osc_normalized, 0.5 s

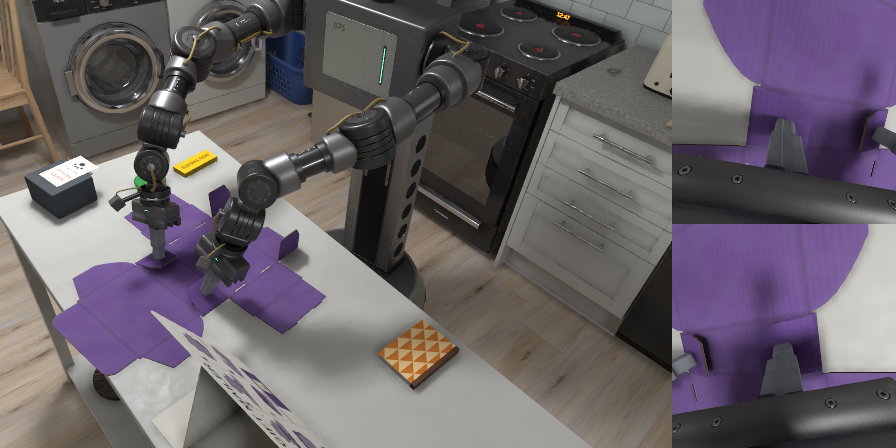R 737 -81 28, 28 27 -92, 6 -96 -26, 0. L 738 79 28, 27 -28 -92, -8 -96 26, 0. Camera 1252 735 918, -63 -42 -65, -61 79 8

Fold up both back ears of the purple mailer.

[0.002, -0.031, 0.078, -0.006, 0.005, 0.000, 0.99, 0.001, 0.034, 0.078, 0.000, 0.000, 0.000, 1.00]
